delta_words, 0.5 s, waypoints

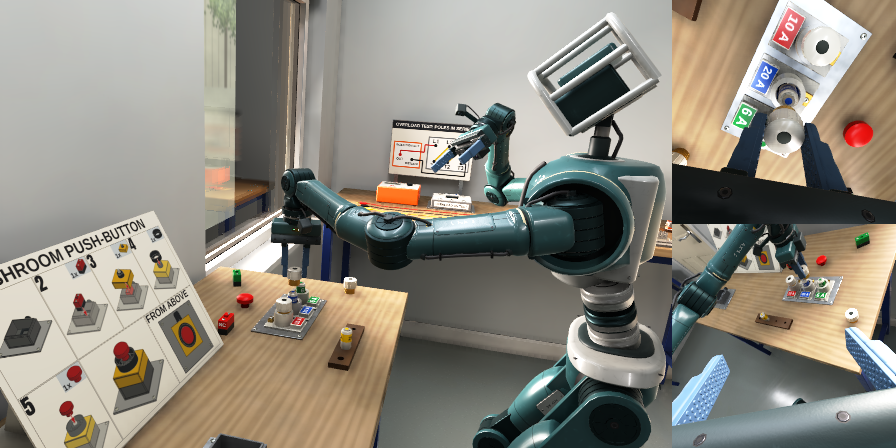R 293 150 1239, -68 56 -47, -35 32 88, 110. L -72 401 1084, 0 100 0, -100 0 -4, 33. Base. Camera 506, 1 25 97, 100 -6 0

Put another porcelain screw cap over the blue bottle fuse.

R right 0 L left 2 down 16 near 14 ccw 5 close 8 B500500500
